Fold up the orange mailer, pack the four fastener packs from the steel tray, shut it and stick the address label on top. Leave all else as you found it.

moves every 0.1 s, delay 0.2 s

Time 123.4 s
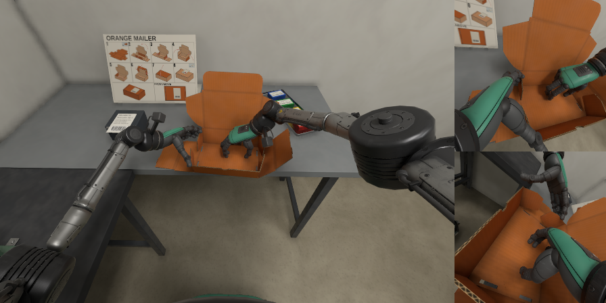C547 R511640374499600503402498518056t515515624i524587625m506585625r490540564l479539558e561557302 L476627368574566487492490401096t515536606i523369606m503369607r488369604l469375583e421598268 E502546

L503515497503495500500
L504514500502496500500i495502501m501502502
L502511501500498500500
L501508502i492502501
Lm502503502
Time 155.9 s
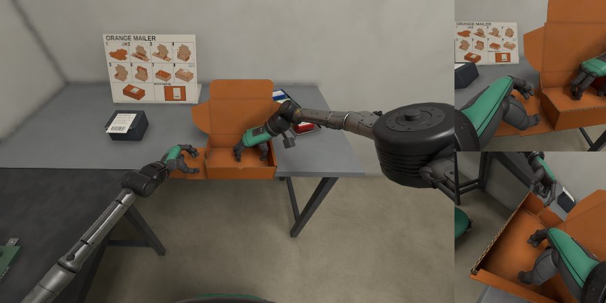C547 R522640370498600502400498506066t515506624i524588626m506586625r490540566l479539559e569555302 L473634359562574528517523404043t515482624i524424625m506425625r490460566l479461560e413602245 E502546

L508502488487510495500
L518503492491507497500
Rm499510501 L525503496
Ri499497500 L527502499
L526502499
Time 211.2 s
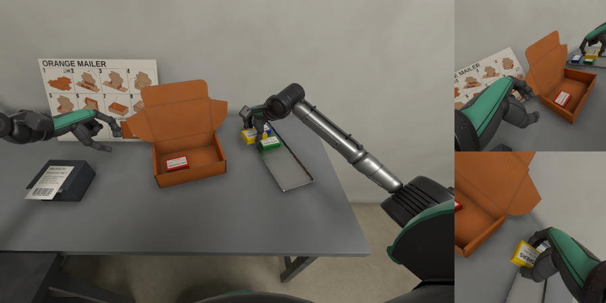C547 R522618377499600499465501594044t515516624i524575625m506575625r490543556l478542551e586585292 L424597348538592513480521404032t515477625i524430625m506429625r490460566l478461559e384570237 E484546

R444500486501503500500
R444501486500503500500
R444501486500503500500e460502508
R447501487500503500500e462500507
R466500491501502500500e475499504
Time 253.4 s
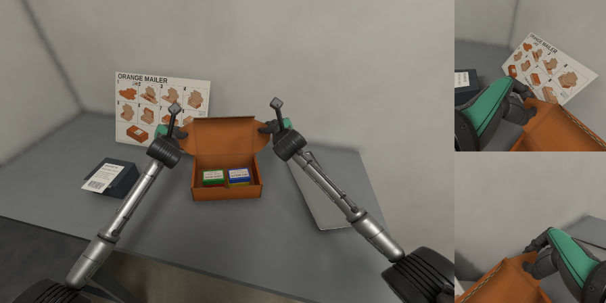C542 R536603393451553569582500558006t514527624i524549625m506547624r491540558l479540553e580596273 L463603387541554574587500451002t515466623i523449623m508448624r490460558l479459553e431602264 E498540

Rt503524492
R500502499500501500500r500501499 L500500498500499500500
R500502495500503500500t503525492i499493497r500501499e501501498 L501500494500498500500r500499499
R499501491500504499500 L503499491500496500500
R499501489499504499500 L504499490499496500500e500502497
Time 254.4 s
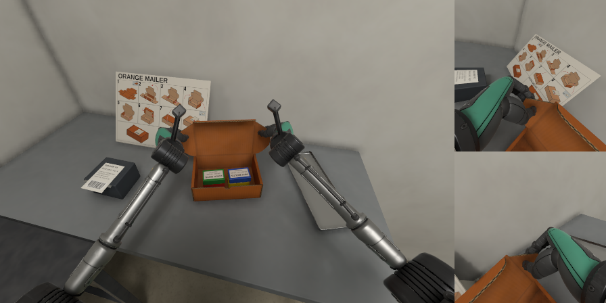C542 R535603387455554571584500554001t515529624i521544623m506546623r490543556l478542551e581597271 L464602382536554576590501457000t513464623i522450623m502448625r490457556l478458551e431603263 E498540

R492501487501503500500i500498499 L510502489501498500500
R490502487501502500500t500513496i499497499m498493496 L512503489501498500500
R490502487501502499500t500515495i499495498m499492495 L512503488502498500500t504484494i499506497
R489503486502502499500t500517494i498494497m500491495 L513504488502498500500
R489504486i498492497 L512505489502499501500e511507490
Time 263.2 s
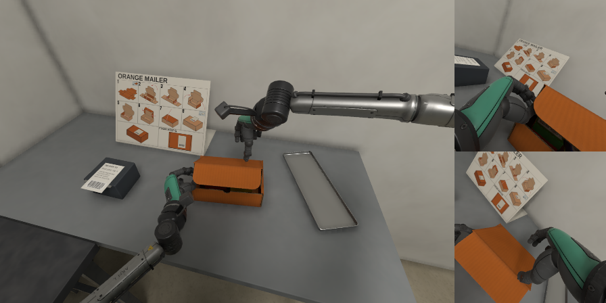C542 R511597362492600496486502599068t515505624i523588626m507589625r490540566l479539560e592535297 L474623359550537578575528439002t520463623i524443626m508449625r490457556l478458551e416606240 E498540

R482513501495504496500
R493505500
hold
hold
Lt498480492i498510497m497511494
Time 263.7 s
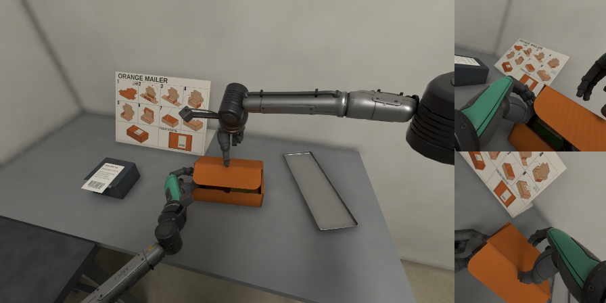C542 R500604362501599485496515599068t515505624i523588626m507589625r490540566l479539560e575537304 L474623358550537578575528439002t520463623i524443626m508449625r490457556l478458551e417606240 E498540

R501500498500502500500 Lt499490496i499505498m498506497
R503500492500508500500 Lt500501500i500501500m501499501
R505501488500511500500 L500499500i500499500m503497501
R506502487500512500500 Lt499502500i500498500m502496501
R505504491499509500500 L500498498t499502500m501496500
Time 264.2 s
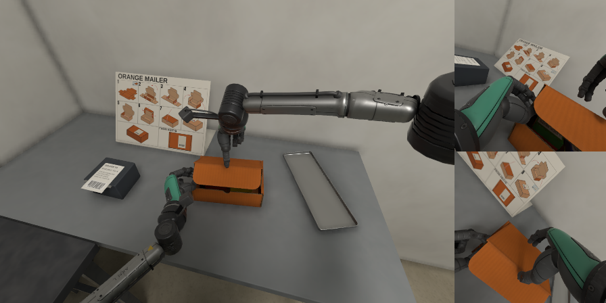C542 R501604361500599485500515599068t515505624i523588626m507589625r490540566l479539560e576537304 L474624358550537578574528439002t520464623i524443626m506451624r490457556l478458551e416606240 E498540

R502506494498505500500 L499498496t499503500i500497500m501496500
R500507497e497500501 L498497493t498509501i500491499m500487500r500501504l501502502
R499507497 L497495490t497511500i499488498m500485500r500501503l500501503
R500507497501500500500 L493493488t496508500i500492499m499488500r500502507l501502505
R500507496503500500500 L487491488t497503500i500497500r500501504l500501504
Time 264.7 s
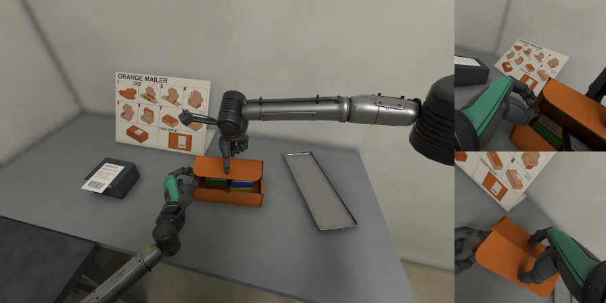C542 R502606356498599484512516598068t515505624i523588626m507589625r490540566l479539560e576537304 L474623357551537578574527439013t519468624i524438626m508443625r490457556l478458552e415605239 E498540

R500507495505500500500 L480489489m499498500
R499506495505499500500 L474489490r500500502l500500502
R499505496504499499500 L478491492r500500502
Rm499499500 L488495496r500500502l500500502
R500502499500500500500i501500499 Lr500500502
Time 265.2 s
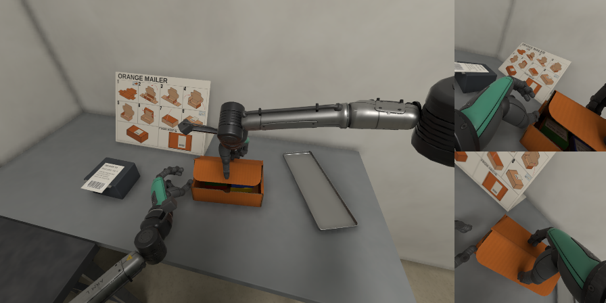C542 R502609355499599490512511599069t515505624i523589626m507589625r490540566l479539560e577538304 L466618351551537578574527439031t516476624i524430625m507431625r490459563l478460557e407602233 E498540

Ri501499499
Ll501500501
R500501499501500500500i500496500 L500499501500501501500r500501501
R500503499505500499500i500491501 L497497502499506504500e485489506
R500504499510500499500i500495501 L495494504499512508500
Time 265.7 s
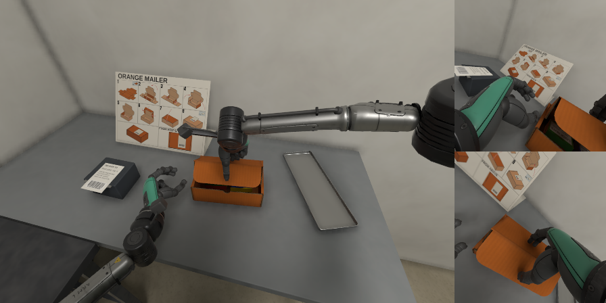C542 R502610354499600491512509599069t515505624i524588625m506589625r490540566l479539560e577538304 L463617350551537578574527439030t515476624i524430625m507431625r490459565l478460559e405600231 E498540

R500505499513500498500t500509500i499497500m500496499r500500499l500500499 L493492505498516510500
R500505499514500498500t500510500i499499500m501497500r500501498l500500498 L494493504498517510500
R500505500514500498500t500510500i499498500m501496500e497502501 L494493504498517510500
R500505501514500499500i500495500m500497500e497502501 L494493505498517510500
R501505502514500499500t500506500i500494500m500496500r500500499l500501499e496504501 L494492506497516511500
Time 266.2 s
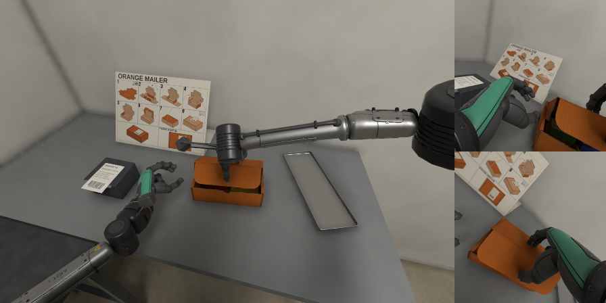C542 R502612355502600507512492599061t515508624i524584625m506586625r490540565l479539559e577539304 L461615352560546566557534425030t515476624i524430625m507431625r490460566l479460560e394591236 E498540

R500505502514500499500t500506500i500495500m500496500e496506501 L494493505497516511500
R500504502514500498500t500506500i500495500m500496500e492506502 L494493505498517511500
R500505502514500498500t500507500m500497500e492507502 L494493505498517510500
R500506501514500498500t501507500i500496500m500497500e491508502 L494492505498517510500
R500508499514500499500t501507499i500496499m500497499 L494492506498516510500
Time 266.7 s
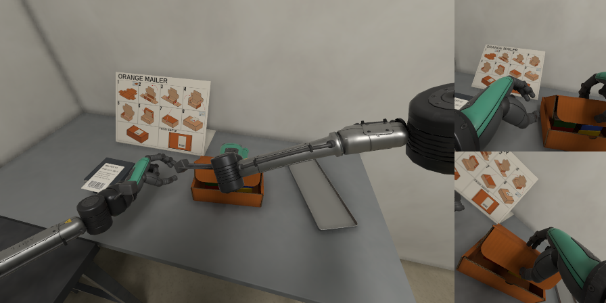C542 R502613356504595531512469594050t515514624i524578625m506580625r490541563l478540557e575541305 L459612353566559546526539412030t515476624i524430625m507431625r490460566l479460560e383575244 E498540

R500509498511500499500i500495499m500496499 L495493505498514509500
R500508499508500499500 L496493505498513508500
R500506499506500499500 L496494504498512507500
R500507498506499499500 L496494505498513508500
R500507498506499500500t500505500i500495500 L496494504498513508500
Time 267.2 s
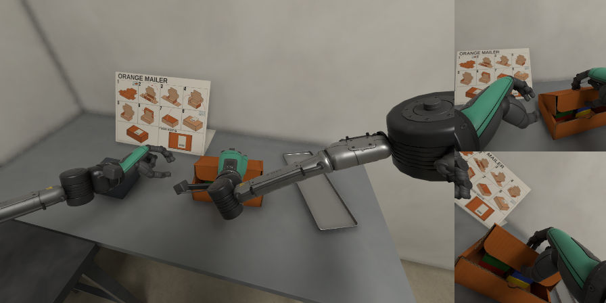C542 R502616356507587549511451586042t515519624i524575625m506576624r490541563l478540557e571545305 L457609355565571526496538408030t515476624i524430625m507431625r490460566l479460560e379557255 E498540

R500508498506500500500 L495493505498515509500
R499508498506500499500 L494494505498516510500
R499508498506500499500m500498500r500500499 L493493507497517509500
R499508498506500499500 L492493507497518508500
R500507498t501505499l501500499 L490493507497518504500
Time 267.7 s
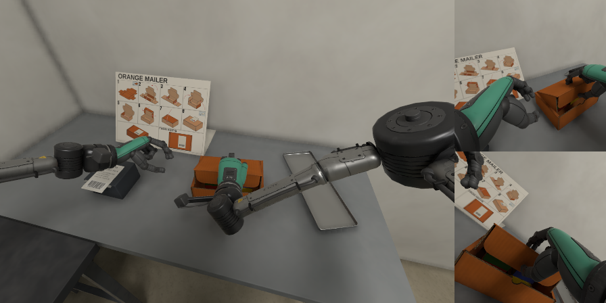C542 R502619355507582557510442581041t515519624i524575625m506575624r490541563l478540557e568549306 L454606357558581509468533411030t515476624i524430625m507431625r490460566l479460560e381540265 E498540

R500504500502500500500m500499500 L487493507496518500500
Ri499495499 L483494507495517495500e515506521
L482494508495516492500e518510523
Re497497501 L487497505497511493500
Rr500500499 L495499502498505496500
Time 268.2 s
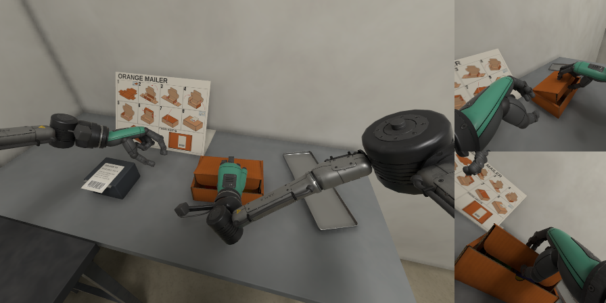C542 R502621354508578562510437577041t515519624i524575625m506575624r490541562l479540556e566552305 L448602359554583487442526423030t515476624i524430625m507431625r490460566l479460560e387536275 E498540

hold
hold
hold
R500499501492500500500 L484502491507495501500
R501498501484501501500 L469503481513490502500
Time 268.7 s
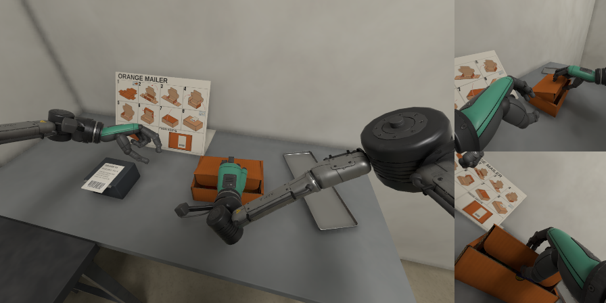C542 R502621354508578562509437577041t515518624i524574625m506575624r490540562l479540556e566551306 L445601360558579479436528428030t515476624i524430625m507431625r490460566l479460560e391538279 E498540

R501496500480501502500 L459504474516487502500
R501497499480501502500 L460503473516487502500
R501498500480501502500e511487499 L460504475516487502500
R502500500480500502500 L461505476516487502500
R501502501480500502500i500496500 L461506476516488502500
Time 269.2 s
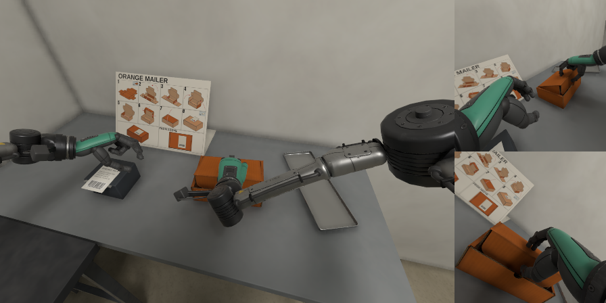C542 R502620353506590543511457590042t515518624i524574625m506576625r490540562l479540556e572547305 L432603353557582504446541426030t515476624i524430625m507431625r490460566l479460560e379540260 E498540

R501503501480500502500 L461506475516488502500
R501506500482500502500t500506500i500496500m500497500 L461505476517487502500
R501509499486500502500t500507499i499494499 L461505476517487502500
R500511499490500502500t500509499i499493499m500497500l500500499 L461506477516487502500
R500511499493501501500i499493499r500501499 L462506477516488502500
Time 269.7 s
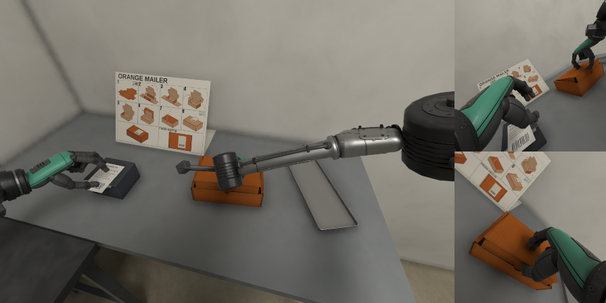C542 R502621352502599511512489599039t515520624i524575626m506574624r490540562l479540556e575544304 L411605341549578539461560430030t515476624i524430625m507431625r490460566l479460560e372543235 E498540

R500509499t500504500m500498500 L462506477516488502500
R500508499i500499500r500501498l500501499 L464506478516488502500
Rt500492501i500505501m500503501r500500502l500500502 L476504486510492502500
Ri501506501 L490501495
Ri501507501 L499500500
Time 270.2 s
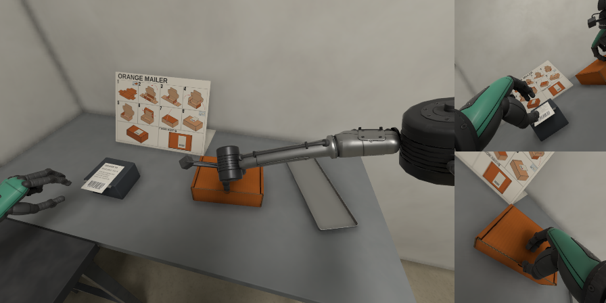C542 R502626351500600500513500599027t515528623i523569625m506570624r490541561l479540555e575546304 L391608331535564568473576441030t515476624i524430625m507431625r490460566l479460560e372543222 E498540

Rr500500502l500500502 L500500501500500500500
Rr500500502
Ri501506500m500501500
R500500501i501507500m500502500r500500502l501500501
Rr500499501
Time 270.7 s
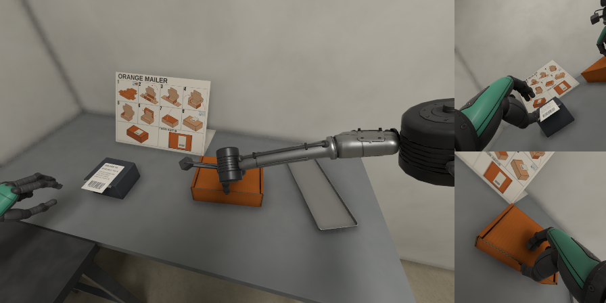C542 R502626351500600500513500599037t515520624i523572625m506573625r490541564l478540558e575546304 L388608329533562571474578444030t515476624i524430625m507431625r490460566l479460560e372543222 E498540

Ri501505501r500499501
Ri500502501m500500501l500499501 L500500500
hold
Ri500501501m500499500
R500501500 Lt499506502i499493502m499506497
Ri500499500 Lt499518502i496480502m498520483
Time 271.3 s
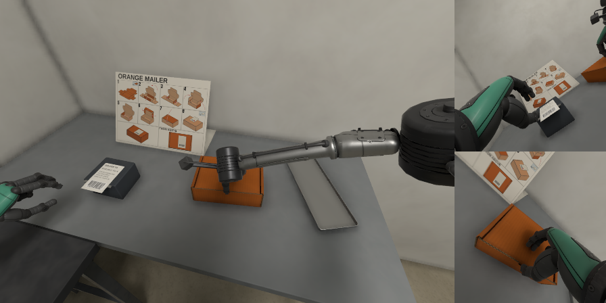C542 R502626351500600500513500599041t515520624i524577626m506575626r490540566l479539560e575546304 L388608329533562571474578444030t515476624i524430625m507431625r490460566l479460560e372543222 E498540

Ri500499500 Lt500529501i495471500m499525465
Ri500498500 Lt500529497i493472496m501518456
Lt501520497m501505471
Ri500497499 Lm501501488
Lt500504499m500500495
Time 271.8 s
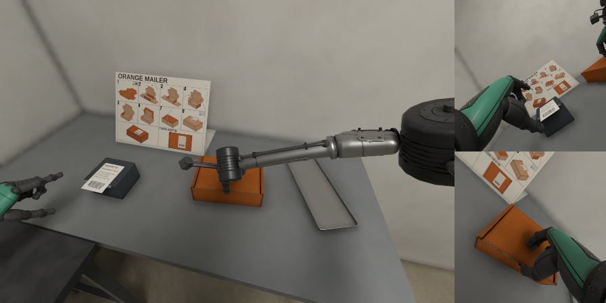C542 R502626351500600501513499599040t515520624i524577626m506574625r490540566l479539560e575546304 L388609329533562571474578444063t515506625i517398625m506457583r490460566l479460560e372543222 E498540

Ri499497499
R500499499t500503500i499495500m500496500 L500501501t499497501i499504501
R499496499t500509500i500490500m500490500 L501505502502500499500t500491502i499510501
R498493500t500511500i500489500m500488500 L502510504503500498500t500489501i499512500
R498490500t500510500i500488500m500488500 L502513506504500498500t500488500
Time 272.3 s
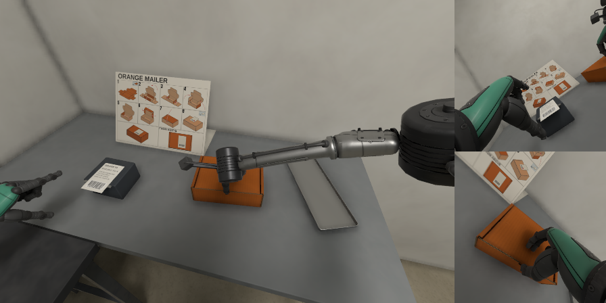C542 R502626351500600500513500599036t515521624i523572625m506572625r490540566l479539560e575546304 L388609330533562571474578444068t515511623i515400626m506456575r490460566l479460560e372543222 E498540

R499490500t500509500i500495500m500495500 L502513507504499499500t500490499
R504489502499499501500t500502500i500495500m500495500 L502513506504499499500t500489500i500505499
R510490504499497501500t499503500i500497500m500498500 L502513505504499498500t500487500i500511500
R516491506499495502500t500504499i500497499m500497499l500500499 L502512505504500498500t500487500i500513500
R519494507499493502500t500499500i500499500m500499500 L502512505504499499500t500489500i500512500e503511519
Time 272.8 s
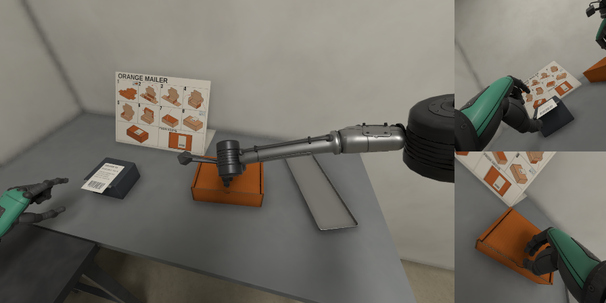C542 R502621351500600500512500599010t516534624i524559625m506559626r490540566l479539560e576544304 L389615333534556576477583449043t515493624i515413625m506456575r490460566l479460560e372545231 E498540

R521495508499493502500t500502499i500499499m500498499 L502512506504499499500t500492500i500505500e503512517
R521495507499493502500t501512496i499494498m500494497r500500498l501501499e523493490 L502513506504499498500t500499500i500505500e504514517
R521495507499493502500t500501500i500500501m500501500r499500500l500500501e523493489 L502512507504500498500t500498500e505514518
R521494508499492502500t501505498i499498499m500498499r500500499l501500500e522493488 L502512506504500498500t501496499i501507499m500500499e506515516
R522495508499492502500t499493502i501503501m500504502r500500501e521496488 L503511507503500499500t500501500i500501500m501500500e506513515
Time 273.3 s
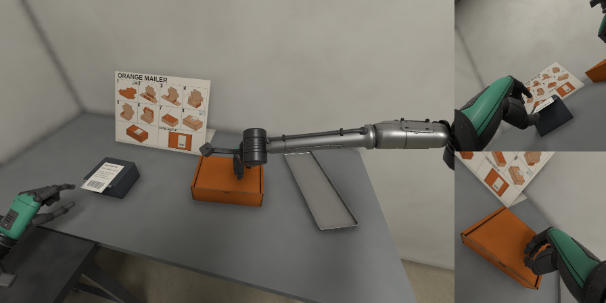C542 R511618355496600498501502600000t516541622i523554624m506554623r490540565l479539559e587542300 L390621336535549580480587455024t515480624i515426625m506457575r490460566l479460560e373550241 E498540

R522494508500493502500t499496502e520495488 L503509508503500499500t500495499i500505499
R521495508499493502500t499496502i501503501l500500501 L504507509t500501500i500498500
R521495508499493502500 L504506509501499499500m499500500
R521495508499493502500 L504504510i500497501m499500500
R521495508499493502500 L504503510
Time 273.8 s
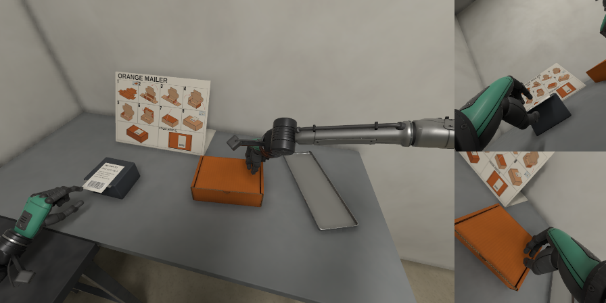C542 R522615359493600496487503599006t515536624i524557625m506557625r490540566l479539559e597539294 L392625340537544582482590460019t515477624i515430625m507457574r490460566l479460560e376556249 E498540

R521495508499493502500 L504502511
R521495508499493503500 L505502511
R521495508499493503500 L504501511
R521495508499493502500 L504501510
R521494508500493502500 L504501510
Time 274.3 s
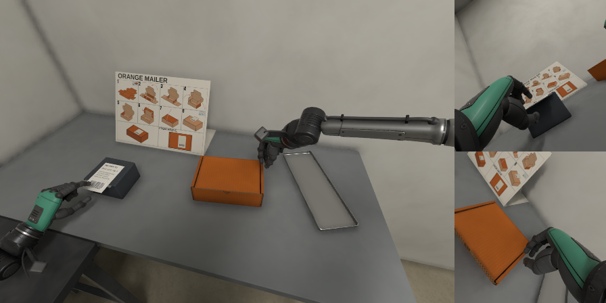C542 R532613362490599494475504597006t515536624i524558625m506557625r490540566l479539560e604538289 L394627345536544582483590460022t515479624i515427626m506457574r490460566l479460560e378559253 E498540

R519495507500494502500e507497493 L504502509
R512497504500496501500
L501500502
hold
hold
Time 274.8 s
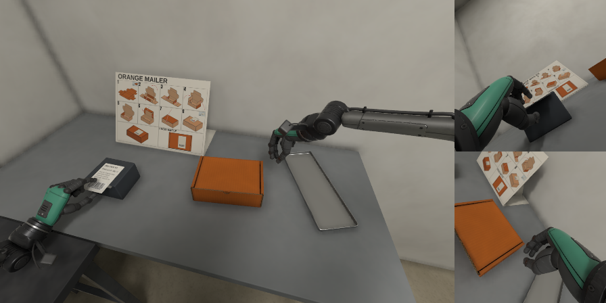C542 R540611366488599493466503594006t515536624i524558625m506557625r490540566l479539560e608537285 L396628349536544582483590460022t515479624i515427626m506457574r490460566l479460560e380561256 E498540

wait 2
Lt500497501i500505500
Lt500496501i500506500
Lt500496500i500506500
Lt500494500i500506500
Lt500495500i500506500
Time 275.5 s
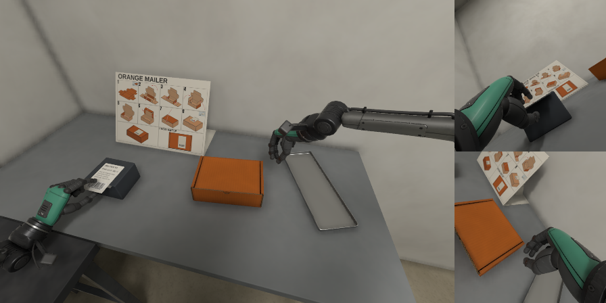C542 R541611365488599492466503594006t515536624i524558625m506557625r490540566l479539560e608537285 L396628349536544582483590460019t515477624i515430626m506457574r490460566l479460560e380561256 E498540

Lt500495500i500506500
Lt499495500i500506500
Lt499495500i500506500
Lt500495500i501507500
Lt500495500
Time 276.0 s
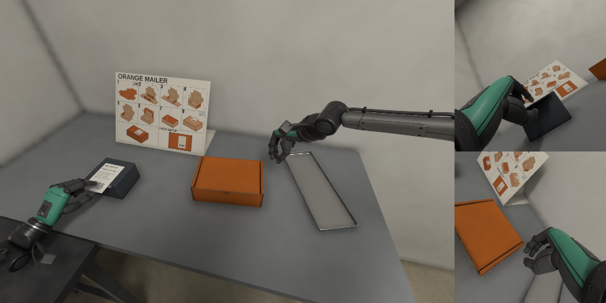C542 R541611365488599492466503594006t515536624i524558625m506557625r490540566l479539560e608537285 L396628349536544582483590460006t515469625i516439626m506457574r490460566l479460560e380561256 E498540

Lt500495500i500501499
Lt500495500
Lt500494500
Lt500498499i500504499
Lt500496498i501508498m500500499r500499499l500500499
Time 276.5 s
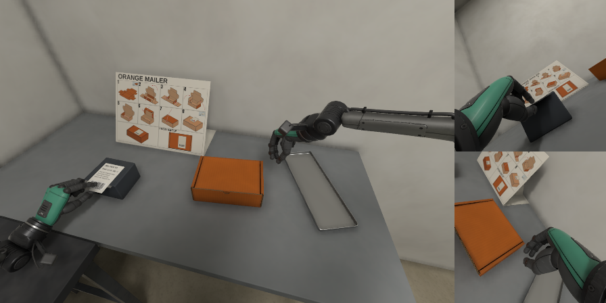C542 R541611365488599492466503594006t515536624i524558625m506557625r490540566l479539560e608537285 L396628349536544582483590460000t515462625i516442626m506457574r490460566l479460560e380561256 E498540

Lt501494497i502511497m500500497r500500497l500500497
hold
Lt501494498i502510497m500500497r500500497
Lm500500497r500500497l501499498
Lm500500497r500500497l501499498
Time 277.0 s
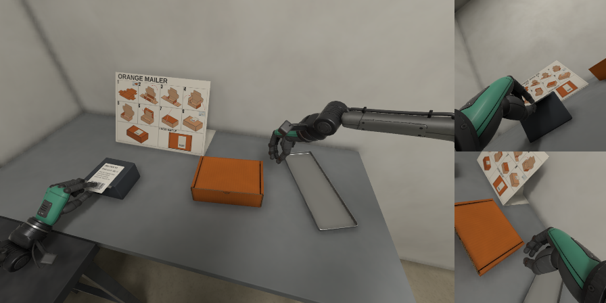C542 R541611365488599492466503594006t515536624i524558625m506557625r490540566l479539560e608537285 L396628349536544582483590460000t515458624i516444626m506457572r490460564l479460558e380561256 E498540

Lm500500497r500500497l501499498
Lm500500497r500500497l500500498
L500499499
L500495498501500500500m500500497r500499497l500500498
L500491498502500500500
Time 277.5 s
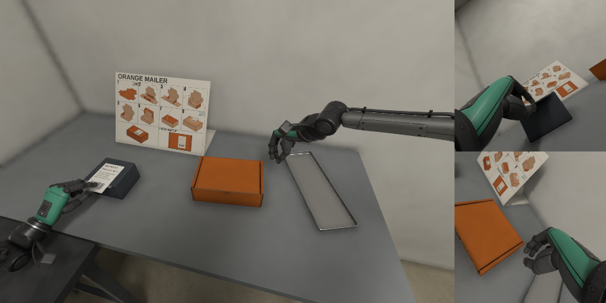C542 R541611365488599492466503594006t515536624i524558625m506557625r490540566l479539560e608537285 L396628349536544582483590460000t515458624i517444626m506456568r490460560l479459554e380561256 E498540

L500488497503501499500m500500497l500499498
L499485496503501499500
L498482494503500498500m500499498r499499499
L498479493504500498500
L499478492504500498500
